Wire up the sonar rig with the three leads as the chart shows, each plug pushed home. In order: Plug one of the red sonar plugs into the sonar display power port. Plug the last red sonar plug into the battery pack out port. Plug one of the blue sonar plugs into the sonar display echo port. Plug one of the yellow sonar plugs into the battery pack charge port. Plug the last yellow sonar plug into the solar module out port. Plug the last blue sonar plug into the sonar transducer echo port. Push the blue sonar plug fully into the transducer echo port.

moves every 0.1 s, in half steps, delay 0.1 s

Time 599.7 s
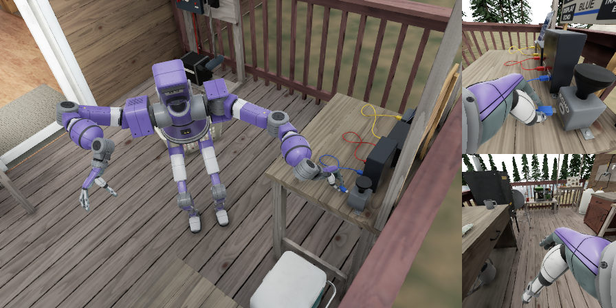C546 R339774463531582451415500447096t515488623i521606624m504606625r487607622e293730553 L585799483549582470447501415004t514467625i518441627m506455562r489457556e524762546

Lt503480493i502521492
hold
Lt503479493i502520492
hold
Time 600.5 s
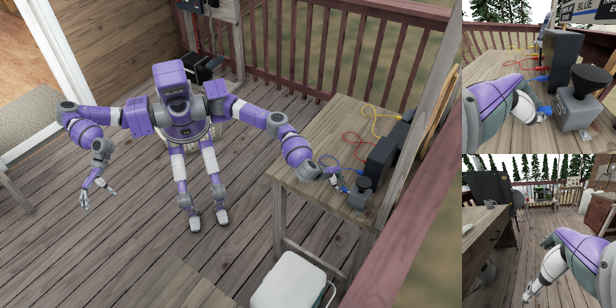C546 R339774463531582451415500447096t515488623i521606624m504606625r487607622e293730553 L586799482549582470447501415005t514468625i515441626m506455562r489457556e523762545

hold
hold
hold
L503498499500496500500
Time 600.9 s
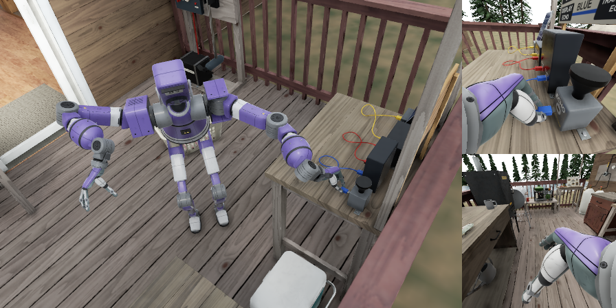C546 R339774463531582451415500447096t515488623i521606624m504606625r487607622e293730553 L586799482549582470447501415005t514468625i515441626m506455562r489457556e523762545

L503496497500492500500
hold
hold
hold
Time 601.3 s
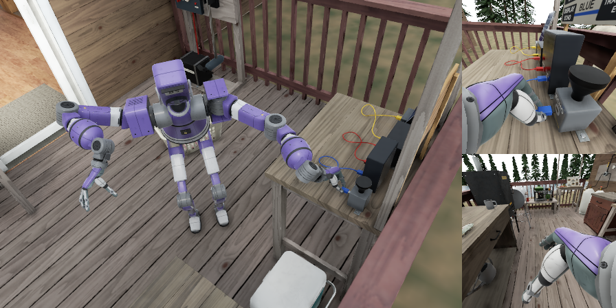C546 R339774463531582451415500447096t515488623i521606624m504606625r487607622e293730553 L586799482550582472450501413005t514468625i515441626m506455562r489457556e521762542

hold
hold
L503500499
L503502497501500498500
L503502497
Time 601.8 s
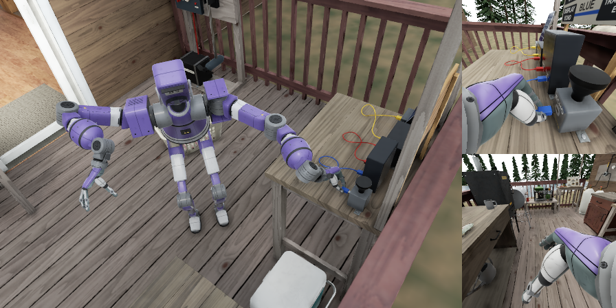C546 R339774463531582451415500447096t515488623i521606624m504606625r487607622e293730553 L587799482550582472450501413005t514468625i515441626m506455562r489457556e521762542

L503500497
L506500496
L507500494t502479493i504521492
L507500494
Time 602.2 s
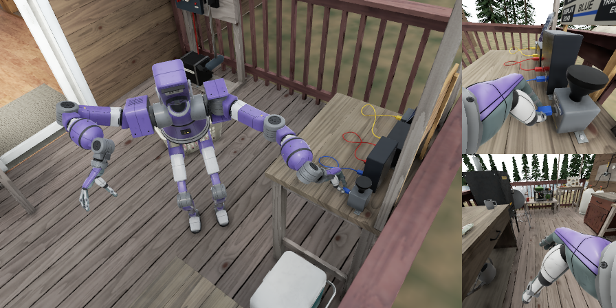C546 R339774463531582451415500447096t515488623i521606624m504606625r487607622e293730553 L588799481550582472450501413005t514468625i515440626m506455562r489457556e519762540

L507500494t503476492i504525490
L505500493t504473490i503528488
Lt506470488i504532485
Lt507468486i505535482
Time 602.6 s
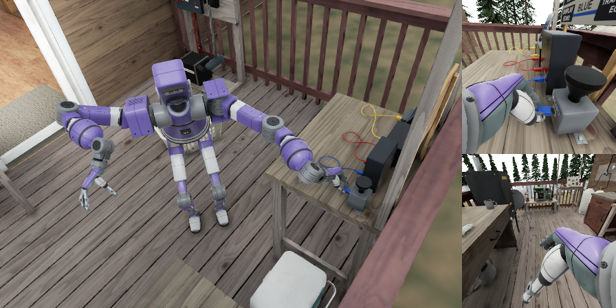C546 R339774463531582451415500447096t515488623i521606624m504606625r487607622e293730553 L588799481551582473451501413003t512466624i517440627m506455562r489457556e518762538

Lt508465484i507539479
Lt509464482i508540477
L502502494500500500500t510461480i509542475
L503502493500492500500t510460479i509543474
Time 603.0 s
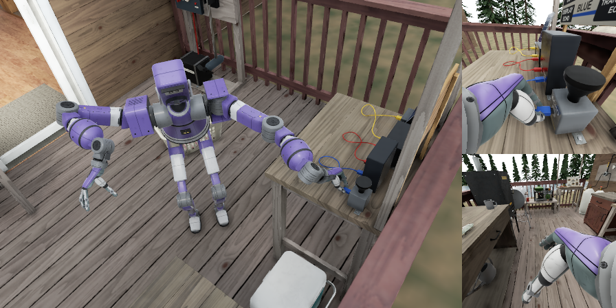C546 R339774463531582451415500447096t515488623i521606624m504606625r487607622e293730553 L589799481551582473450501413003t511465624i516440627m506455562r489457556e518762538

L504502491498486499500i509544473
L501500494498488499500t511460479e433492438
hold
hold
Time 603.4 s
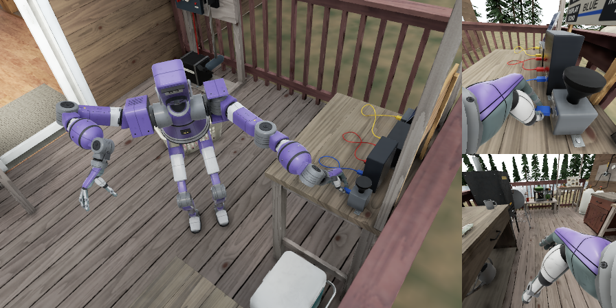C546 R339774463531582451415500447096t515488623i521606624m504606625r487607622e293730553 L589799480552582476458501409002t510464624i516438627m506455562r489457556e507760528

hold
hold
hold
L501502498501500498500t512462480i509545472
hold
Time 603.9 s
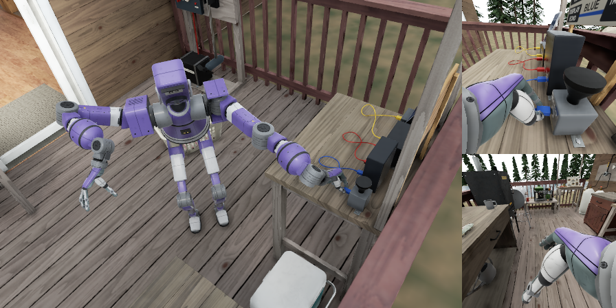C546 R339774463531582451415500447096t515488623i521606624m504606625r487607622e293730553 L589799480553582476458501409002t510464624i516439627m506455562r489457556e507760528

hold
Le512500512
L500502500
Lt513462480
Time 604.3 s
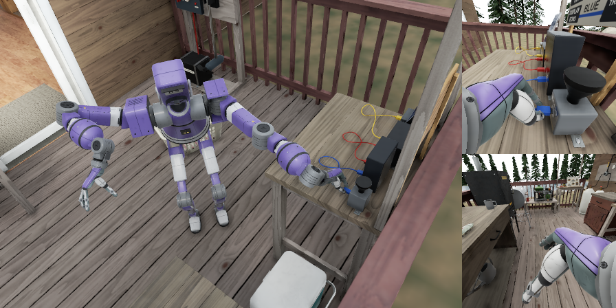C546 R339774463531582451415500447096t515488623i521606624m504606625r487607622e293730554 L589799480553581477458502409002t511464624i516439626m506455562r489457556e509761529

L502500501498500499500
hold
hold
hold
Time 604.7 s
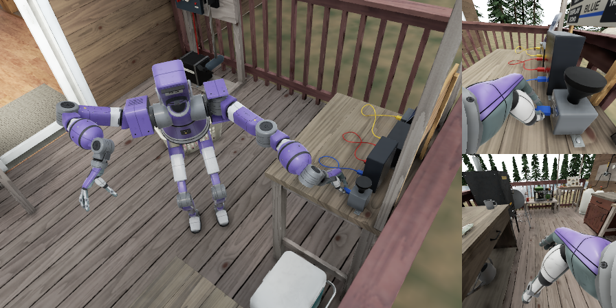C546 R339774463531582451415500447096t515488623i521606624m504606625r487607622e293730554 L588799480553581476457501409002t512464624i516439626m506455562r489457556e511760531

L504502500501504498500t512461479i509544473
L509502499501508498500
L511502494500504500500
Le450502455
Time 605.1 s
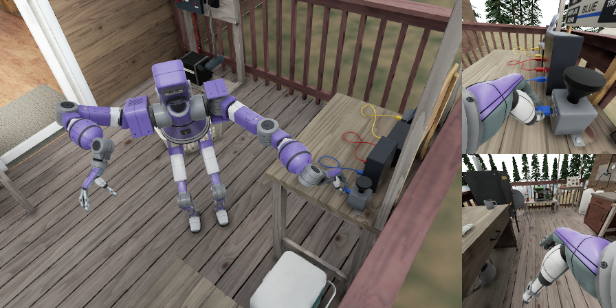C546 R339774463531582451416500447096t515488623i521606624m504606625r487607622e293730554 L589799480553581475455502411002t511464624i516439626m506455562r489457556e512761532

L505502493t515462480i510545473e463502469
L506502496499500497500e476504479
Le480502481
L503508497t516465481i511547472
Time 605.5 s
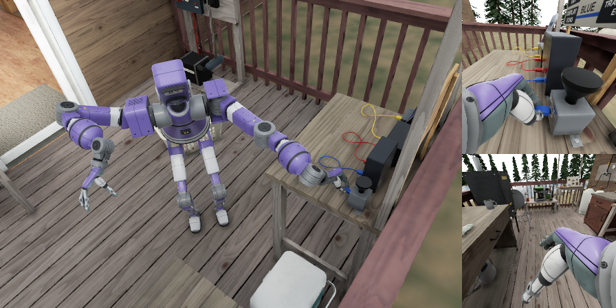C546 R339773463531582451415500447096t515488623i521606624m504606625r487607622e293730553 L589798479553581475456501410001t510462623i515437627m506455562r489457556e507761528

hold
hold
hold
L498504504498498499500
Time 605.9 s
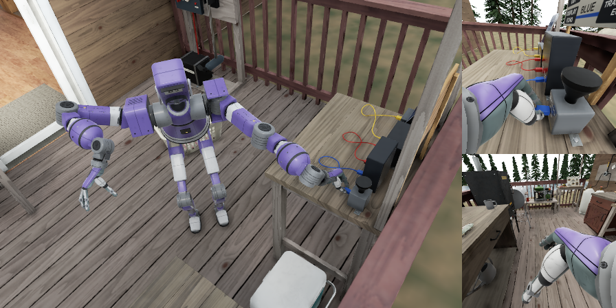C546 R339774463531582451415500447096t515488623i521606624m504606625r487607622e293730553 L589799479553581475455502411001t512463623i515437627m506455562r489457556e507761528

L490500513499494497500
L493498517
Lt508461479i510545473
hold
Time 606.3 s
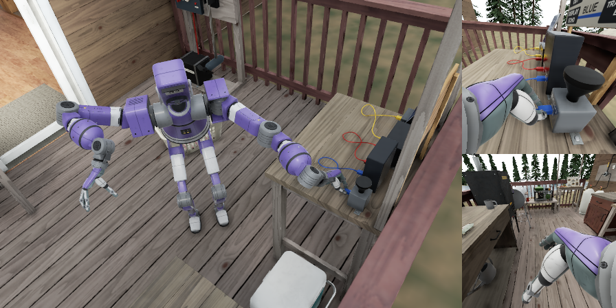C546 R340774463531582451415500447096t515488623i521606624m504606625r487607622e293730553 L588799479554580475456501410003t517466625i516440626m506455562r489457556e514764534

hold
hold
L500496515500508500500
L502498520501520498500
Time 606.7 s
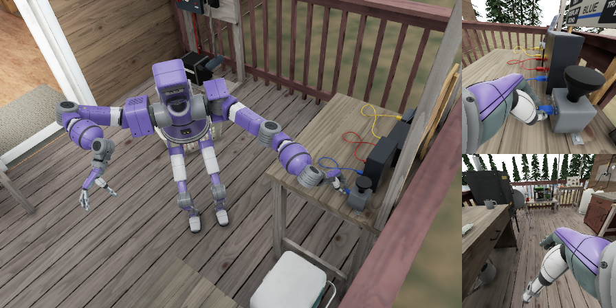C546 R339774463531582451415500447096t515488623i521606624m504606625r487607622e293730553 L588799479554580474455501411003t517466625i516440626m506455562r489457556e517764537

L503500523502524496500
L503500523501522498500t505458478i509542475
L500498520500512500500
L499498517500502500500
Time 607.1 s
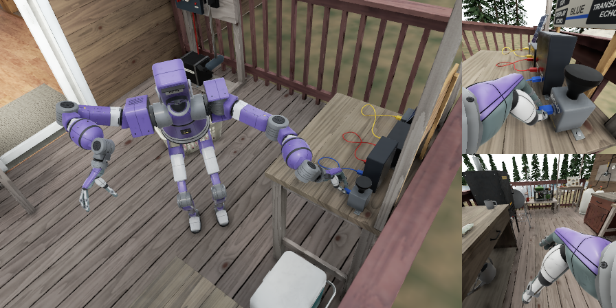C546 R339774463531582451416500447096t515488623i521606624m504606625r487607622e293730553 L589800481550579465440502420004t518467625i516441626m506455562r489457556e525767549

hold
hold
hold
Lt506463481i509541476
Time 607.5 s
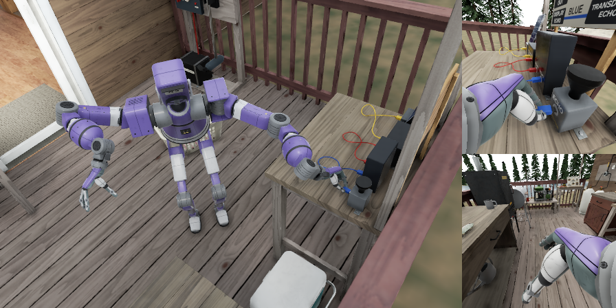C546 R339774463531582451416500446096t515488623i521606624m504606625r487607622e293730553 L588799483550579465440503420003t517465625i515440626m506455562r489457556e526767551

Lt503470487i507535483r500499499
Lt500478492i505528489m501499499
L498498499t500480493i505525490
L499498497m500499500
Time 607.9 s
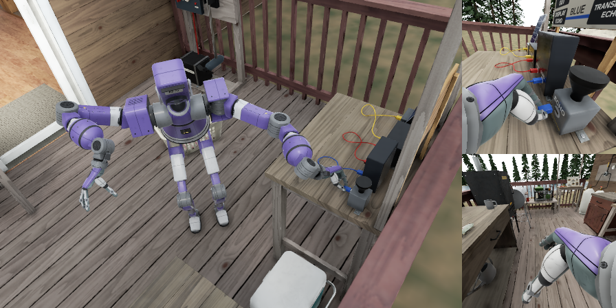C546 R339774463531582451416500447096t515488623i521606624m504606625r487607622e293730553 L588799483550579465440502420004t518467625i516440626m507455561r489456555e526767550

Lt500478492m500500501r500501500
hold
hold
hold
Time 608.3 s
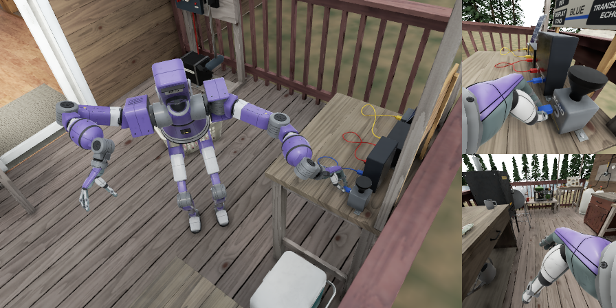C546 R339774463531582451415500447096t515488623i521606624m504606625r487607622e293730553 L588799483550579465440503420005t517468625i515441626m507454562r489457555e526767550

L497500497498490499500t499478492
L494502493498480499500
L491502490499474497500
L491502490499474497500
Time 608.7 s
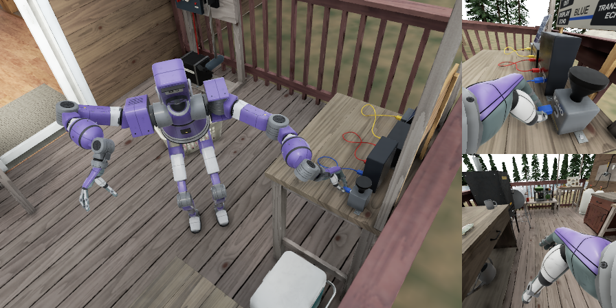C546 R339774463531582451415500447096t515488623i521606624m504606625r487607622e293730553 L588799482554578469448502414005t516468625i515441626m507454562r489457555e521767543

L491502490497474497500
L493502491496476498500
L497500492498484499500t501475491i505526489
Lt502471489i506529486r500500501e435476444
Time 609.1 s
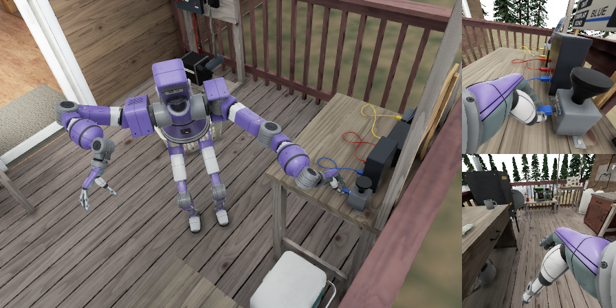C546 R339774463530582451415500447096t515488623i521606624m504606625r487607622e293730553 L586800480559577478465500406005t515468625i515441626m507454562r489457555e508763529

Lt503467486i507533483e458486467
Lt503469487i506532484e465488474
Lt502477492i505524490r500499499e464488473
Le464488472
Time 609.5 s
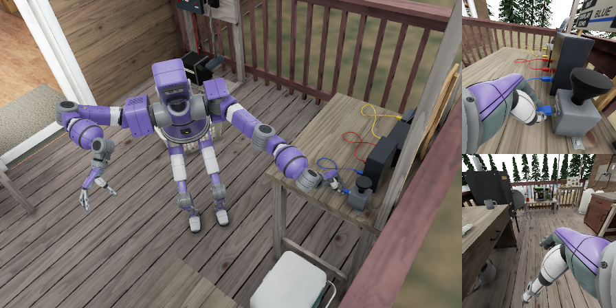C546 R339774463531582451415500447096t515488623i521606624m504606625r487607622e293730553 L587800480560577479466501406005t514468625i516441626m507454562r489457556e507763528

Le464488472
Lt502477492r501501500e464488472
Le482494486
Le482494486
Lt501488497i502512496
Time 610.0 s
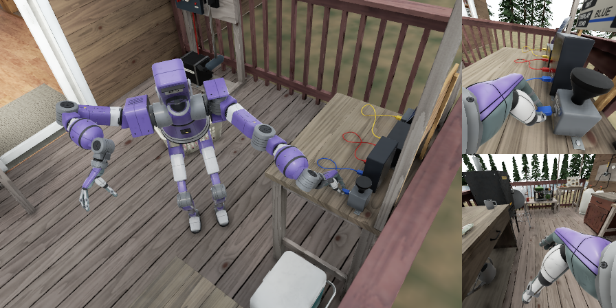C546 R339774463531582451415500447096t515488623i521606624m504606625r487607622e293730553 L587800480560577479466501406005t514468625i515441626m507454562r490457555e507763528

Lt501500500i500501500r499499500
Lt500501500i500499500
Lt500501500i500499500
Lt500501499i500498499
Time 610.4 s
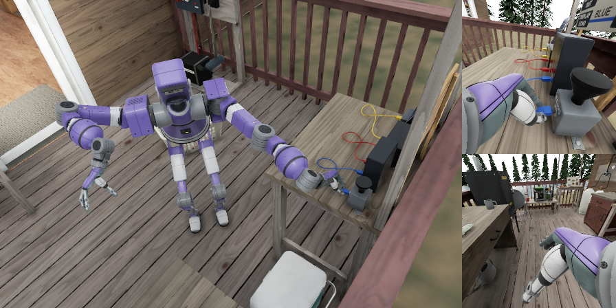C546 R339774463531582451415500447096t515488623i521606624m504606625r487607622e293730553 L586800480560577479466501406008t514470625i515439627m507454562r489456555e507763528

Lt500502499i499498499
Lt501507499i499492499m500502503r501502504
Lt501509500i499489500m500501503r501503506
Lt501506500i500492500m500500506r500501506
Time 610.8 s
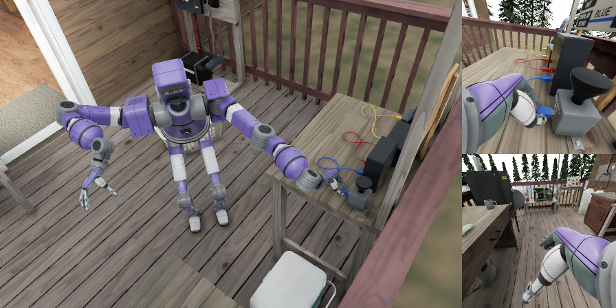C546 R339774463531582451415500447096t515488623i521606624m504606625r487607622e293730553 L586800480560577479466501406015t514474624i515434625m507456564r490457557e507763528

Lt501502500m499500506r500501506
Li501500500m499500506r500501505
Li500501500m500500502
L497494503t500499500m500500502
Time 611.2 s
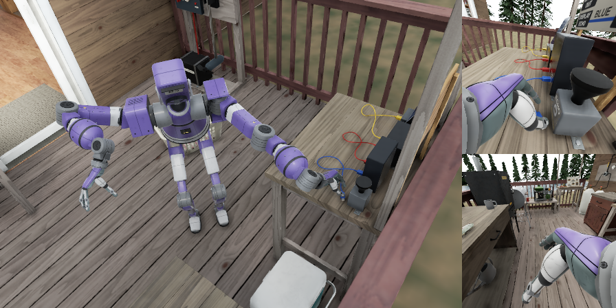C546 R339774463531582451415500447096t515488623i521606624m504606625r487607622e293730553 L586800480560577479466501406021t515478624i515428626m506456571r490459565e507763528

L490486509m500500502r500500501
L481474518
L472464525m500500502
L468460528
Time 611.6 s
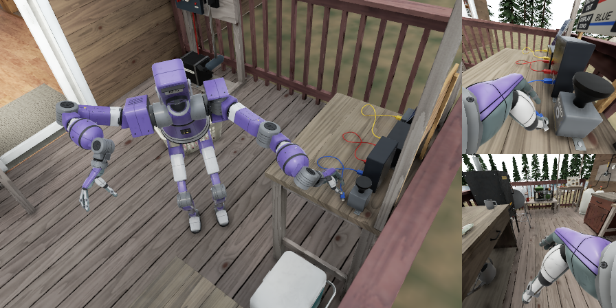C546 R339774463531582451416500446096t515488623i521606624m504606625r487607622e293730553 L583795482560577479465501406020t515478624i515428626m506456572r490460566e517765538

L472464525
L479470519m500500501
L486478513e514480517
L490486509e511476516
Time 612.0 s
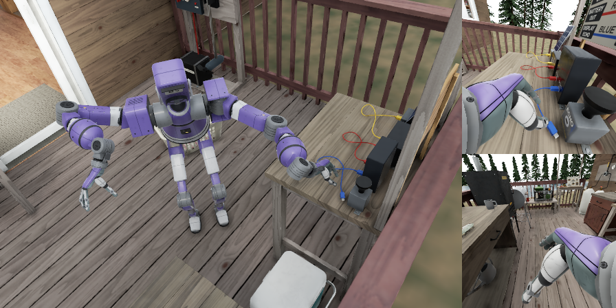C546 R339774463531582451416500447096t515488623i521606624m504606625r487607622e293730553 L578788487560577478465501406020t515477624i515428626m506456574r490460566e523763545

hold
hold
L501502498499500502500
hold
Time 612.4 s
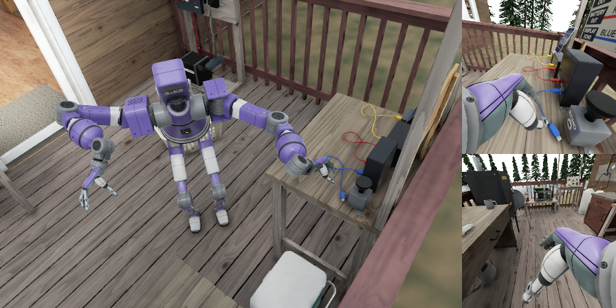C546 R339774463531582451415500447096t515488623i521606624m504606625r487607622e293730553 L577787488560577479466501406020t515478624i515428626m506456574r490460566e523761545

L502500501500502500500
L503502503500510500500
L505504504500516500500
L508504508499522502500
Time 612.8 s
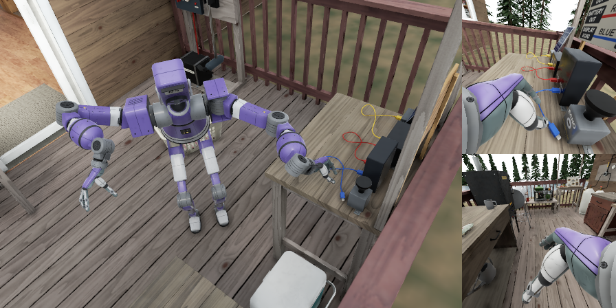C546 R339774463531582451415500447096t515488623i521606624m504606625r487607622e293730553 L577787488559577475461500408020t515477624i515429626m506456574r490460566e525762549

L510506507501528503500
L514506508501534503500
L513508510501536503500
L513508510501536503500
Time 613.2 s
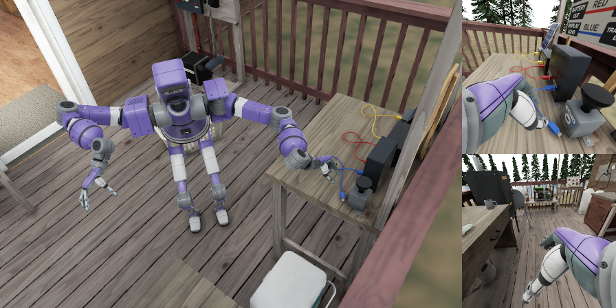C546 R339774463531582451416500447096t515488623i521606624m504606625r487607622e293730553 L579789489551578464442500419020t515477624i515429626m506456574r490460566e531763560

L512508507500536500500
L514508508502536501500
L514508508501536503500
L514510508501538503500
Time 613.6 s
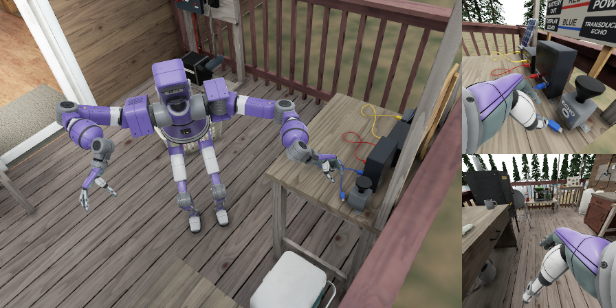C546 R339774463531582451416500447096t515488623i521606624m504606625r487607622e293730553 L582791490538579453422500438020t515477624i515429626m506456574r490460566e535763573

L512510507501538503500
L512510507502536501500
L514510508502536501500
L514512508502536501500
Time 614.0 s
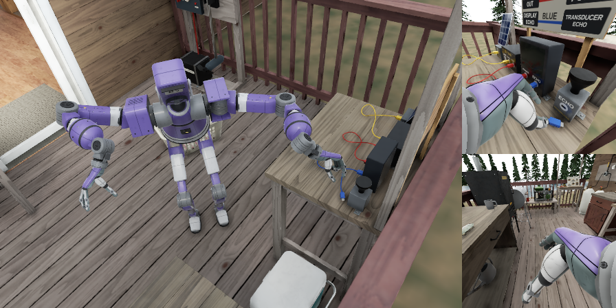C546 R339774463531582451416500447096t515488623i521606624m504606625r487607622e293730553 L584793491523580445408500461020t515477624i515429626m506456574r490460566e537762583

L514512508502536501500
L515512506501536503500
L515510506499534502500
L511508505500528500500
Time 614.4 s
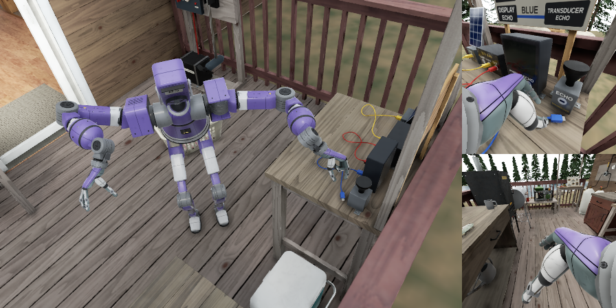C546 R339774463531582451416500447096t515488623i521606624m504606625r487607622e293730553 L586796493507581442401500488020t515477624i515429626m506456574r490460566e537761591

L509508504500522500500
L506506502500518500500
L503504503502510501500
hold
